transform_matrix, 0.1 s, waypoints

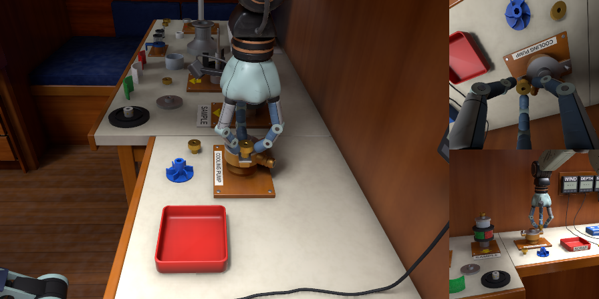R 583 -67 97, -1 0 -100, 88 47 -1, 30, tips 0 -23 147, 21 12 147, -20 11 146. Camera 436 -530 410, 19 80 -56, 98 -22 2
matrix: -0.466 0.885 -0.006 0.583 0.885 0.466 -0.001 -0.067 0.002 -0.005 -1.000 0.097; gripper: 0.030; thumb: 0.000 -0.023 0.147; index: 0.021 0.012 0.147; middle: -0.020 0.011 0.146

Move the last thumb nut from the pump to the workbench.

matrix: 0.111 0.994 -0.006 0.583 0.994 -0.111 0.001 -0.068 0.001 -0.006 -1.000 0.097; index: 0.021 0.011 0.146; middle: -0.019 0.011 0.146
